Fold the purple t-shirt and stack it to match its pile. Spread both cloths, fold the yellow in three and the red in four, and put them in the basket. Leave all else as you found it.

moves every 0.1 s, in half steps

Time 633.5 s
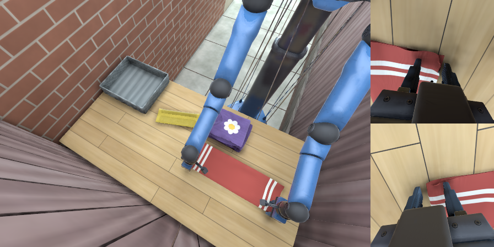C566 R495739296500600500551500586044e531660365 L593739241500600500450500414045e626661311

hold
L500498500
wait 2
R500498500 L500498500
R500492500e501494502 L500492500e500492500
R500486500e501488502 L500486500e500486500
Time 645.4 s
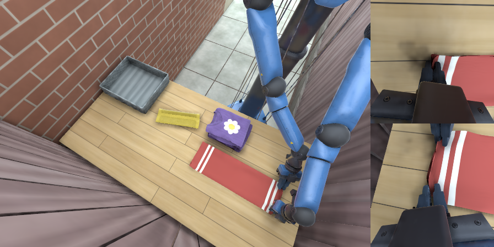C566 R611740265486580441402497520010e590660365 L596742240495600504424493564006e628653305

L502508499
hold
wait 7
L502510499
hold
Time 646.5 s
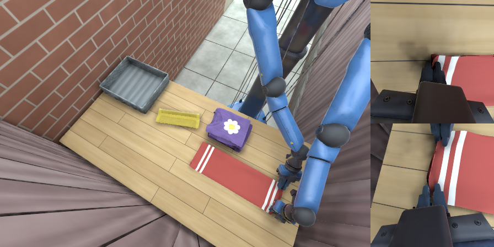C566 R611740265486580441402497520010e590660365 L596742240495600505424493564006e628653305

L502508499
hold
hold
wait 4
L502510499
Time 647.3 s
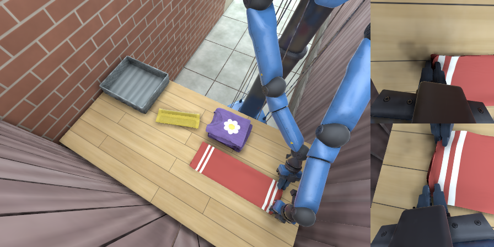C566 R611740265486580441402497520010e590660365 L596742240495600505424493564006e628653305

hold
L502508499
hold
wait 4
L502510499
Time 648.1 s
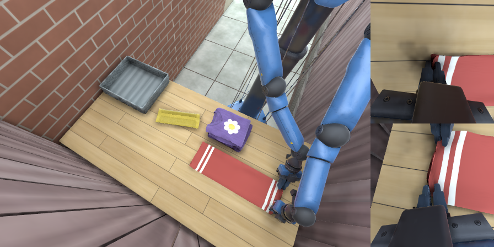C566 R611740265486580441402497520010e590660365 L596742240495600505424493564006e628653305

hold
hold
R500510504504498498500 L500506500
R500506504 L500504500
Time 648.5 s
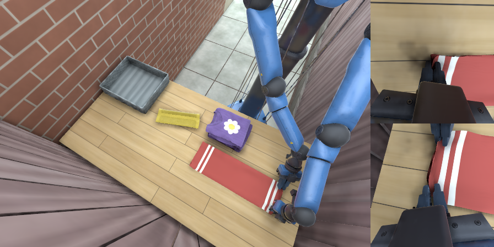C566 R611740265487580441402498519010e589661366 L596742240495600505424493564006e628654305

R500504504503496496500 L500502500
R496500505502496495500 L498498501501500502500
R487492509502492487500 L489488506
R480480513501486481500 L481478510502500504495
